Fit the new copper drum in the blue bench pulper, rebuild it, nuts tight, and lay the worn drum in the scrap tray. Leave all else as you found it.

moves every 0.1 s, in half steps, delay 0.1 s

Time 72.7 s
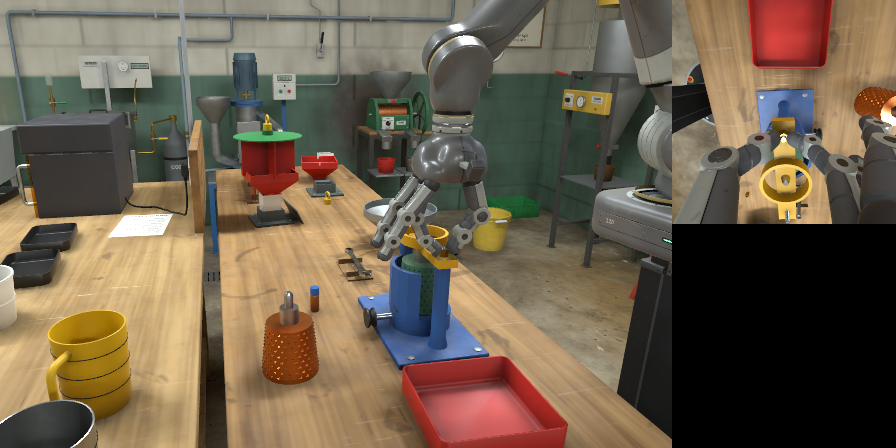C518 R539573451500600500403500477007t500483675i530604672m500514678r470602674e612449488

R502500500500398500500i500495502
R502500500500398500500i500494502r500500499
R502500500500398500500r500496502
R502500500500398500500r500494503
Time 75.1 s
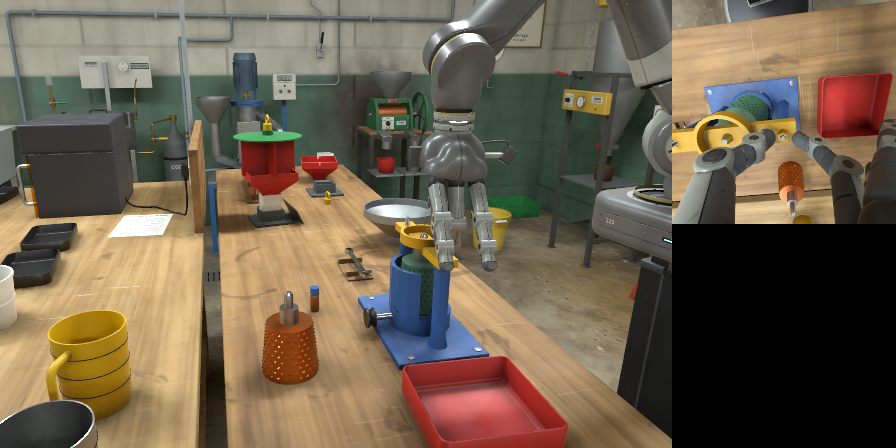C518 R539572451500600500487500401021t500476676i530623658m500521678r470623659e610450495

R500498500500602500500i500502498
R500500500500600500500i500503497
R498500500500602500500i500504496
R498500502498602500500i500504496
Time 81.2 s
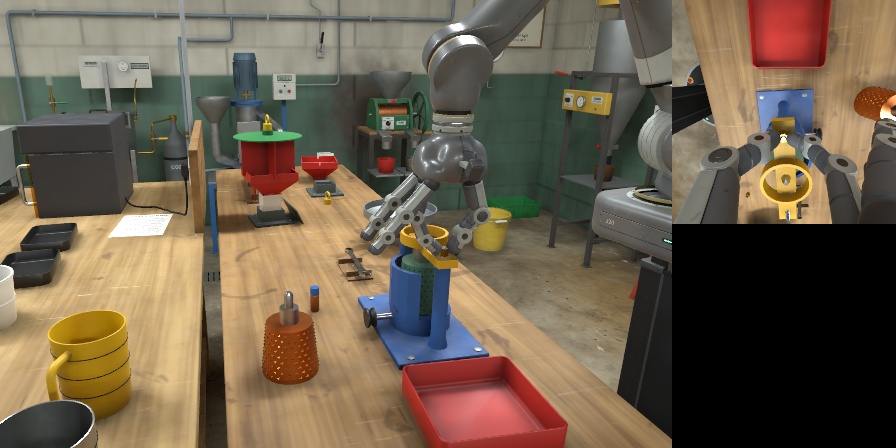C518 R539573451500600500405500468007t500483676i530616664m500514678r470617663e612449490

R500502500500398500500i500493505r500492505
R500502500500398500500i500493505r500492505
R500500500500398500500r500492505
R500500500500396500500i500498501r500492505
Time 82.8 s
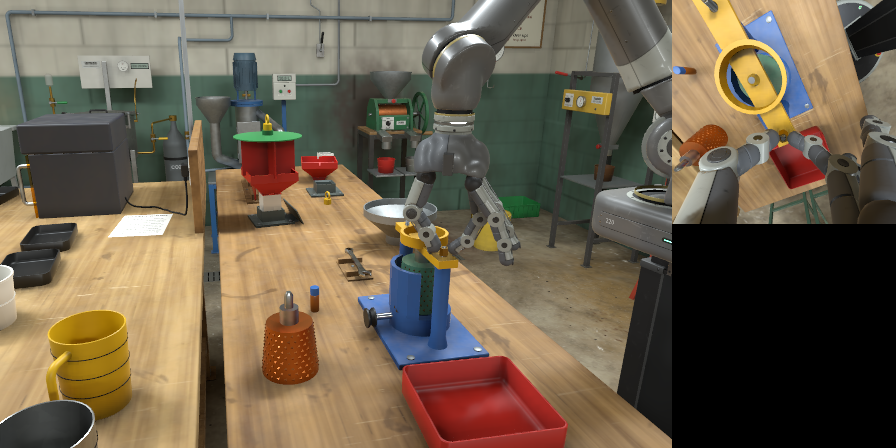C518 R539572451500600500596500472011t500481676i530606672m500515678r470594676e605455507

R500498500500584500500t500496500i500505496m500505500r500515493
R500498498500600500500i500513490r500518490
R500500498500602500500i500514489r500521487
R498500500500602500500i500513491r500515490
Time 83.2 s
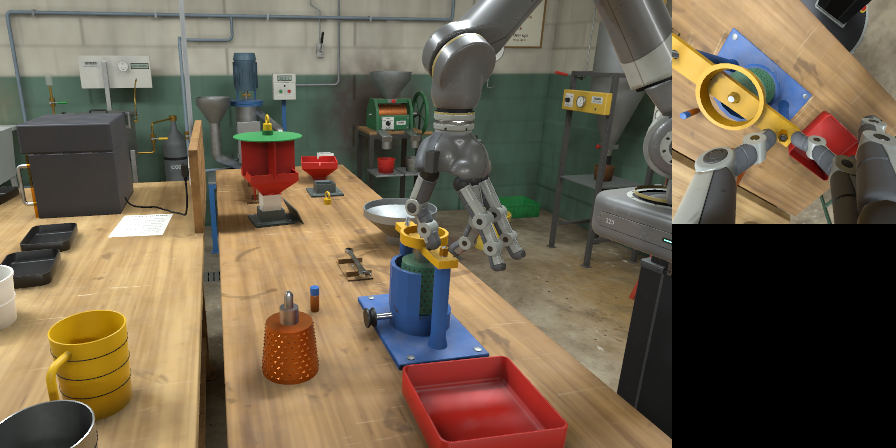C518 R539572451500600500561500421020t500477676i530609670m500520678r470609668e608452500

R498500500500602500500m500501500r500510492e510494479
R500500500500602500500i500505496r500506495
R500500500500602500500i500507494
R498498500500602500500i500506495r500503497
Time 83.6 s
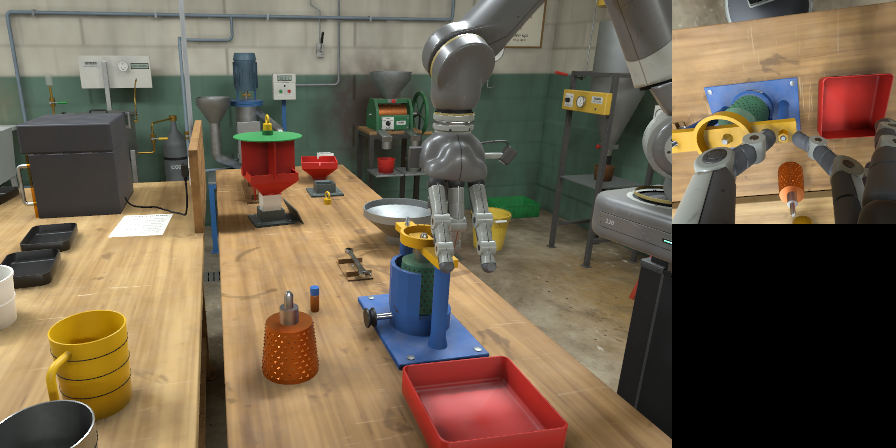C518 R539572451500600500487500401021t500477676i530619662m500521678r470620661e610450495

R500500500500602500500r500505496
R500500502500602500500
R500500502500602500500
R500500500500602500500r500504496e505496489
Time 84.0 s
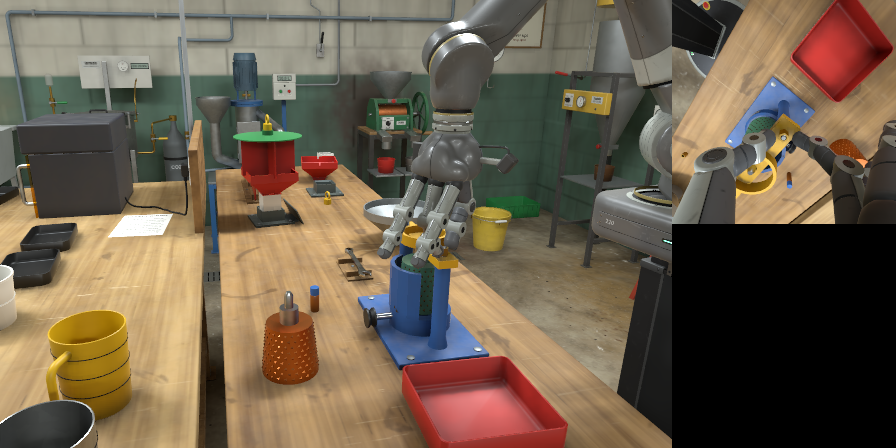C518 R539572451500600500427500432022t500477676i530624657m500522678r470621660e612449491

R500500500500602500500t500504500m500496500r500502498
R498500502500600500500t500505500m500495500r500502498
R500500500500594502500t500505500m500495500
R500502500500558502500t500505500m500495500
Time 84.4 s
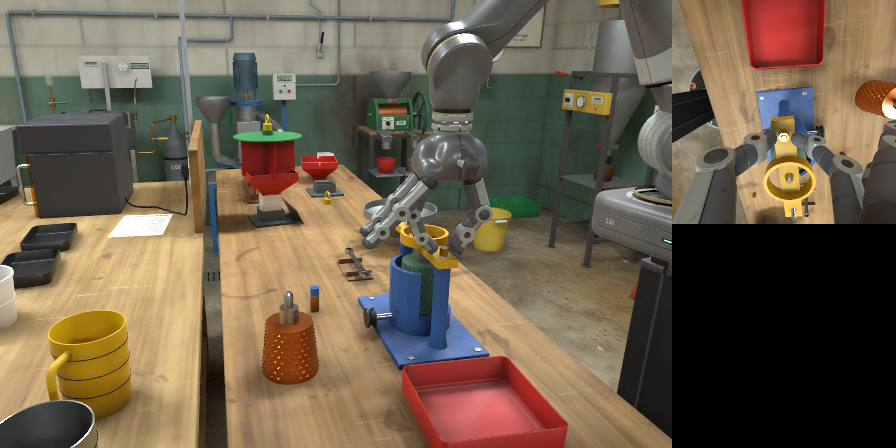C518 R539572451500600500401500512015t500480676i530624657m500518678r470622660e613448487

R500502500500520500500t500501500m500495500
R500504500m500495500
R500504500500492500500t500503499m500496499
R500502500500454500500t500508497i500497502m500491496r500499500
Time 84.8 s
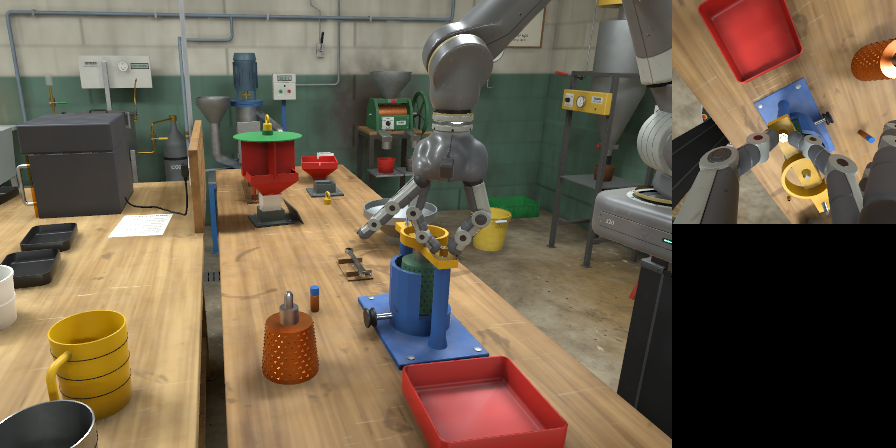C518 R539573451500600500405500530010t500481676i530624657m500515679r470622660e613448486

R500500500500416500500t500513495i500493506m500485492r500495504
R500500500500400500500i500493506m500484492r500493506
R500500500500398500500t500513495i500492506m500483492r500494504e492504523
R500500498500398500500i500492506m500484493r500495503
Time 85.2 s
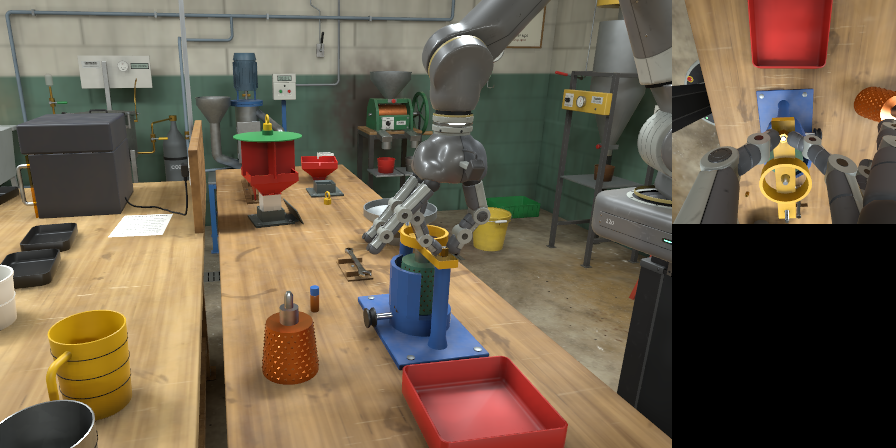C518 R539573451500600500403500477008t500483676i530619662m500514678r470614666e612449488

R500500500500398500500i500492506r500496503
R500500500500398500500t500512496i500492505m500483493r500492505
R502500500500398500500i500492505r500493504
R502500500500398500500r500497502
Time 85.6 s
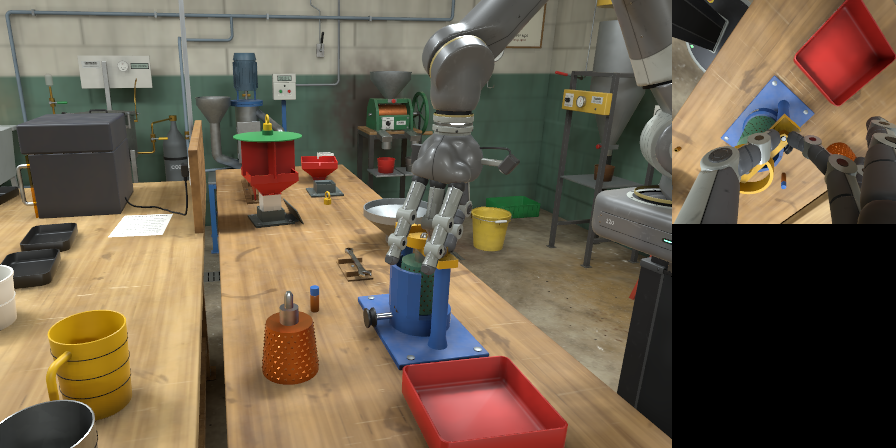C518 R539573451500600500456500410007t500483676i530608670m500514678r470606671e610450494

R502500498500398500500i500494503r500497501e487508528
R502500498500398500500
R502500500500398500500i500495502
R502500500500398500500i500495502r500496502
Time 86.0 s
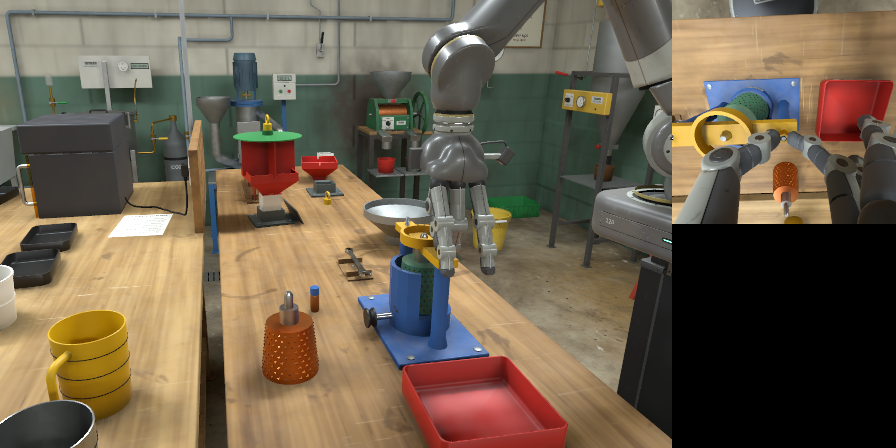C518 R539573451500600500532500405007t500483676i530601674m500514678r470601673e608452500

R502500500500400500500i500495502r500494503
R502502500500398500500
R502500500502404500500e483516532
R502500500502442500500
